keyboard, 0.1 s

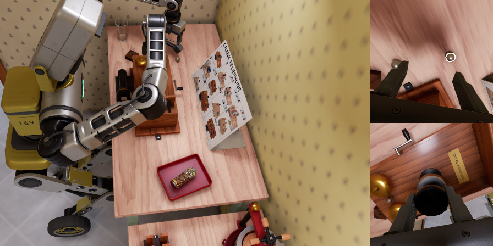R -23 907 853, 0 100 0, -6 0 -100, 45. L 36 1002 1112, 0 100 0, 87 0 -50, 73. Base. Camera 1844, 8 83 56, 99 -10 0

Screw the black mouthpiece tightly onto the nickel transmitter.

R> e12 x10
